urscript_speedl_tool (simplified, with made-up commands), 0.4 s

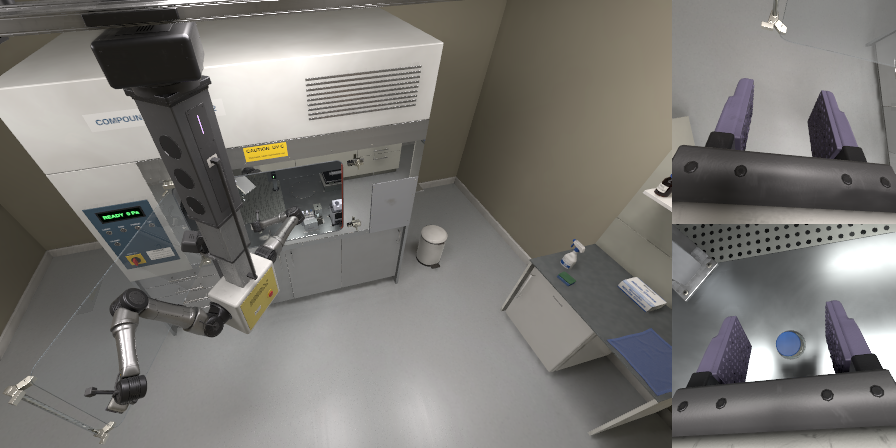R -621 1641 1713, -22 62 75, 96 0 28, 67. L -811 1223 380, -67 74 4, 6 0 100, 50. Base. Camera 1722, -2 69 72, 100 2 0

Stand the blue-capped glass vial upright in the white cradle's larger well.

right: speedl(in_tool([-0.016, -0.001, 0.017, 0.00, 0.00, 0.01]), a=5)
right: rq_move(96)
left: speedl(in_tool([0.000, 0.000, 0.000, 0.00, 0.00, 0.00]), a=5)
left: rq_move(120)
set_base([0.000, 0.000, 0.000])
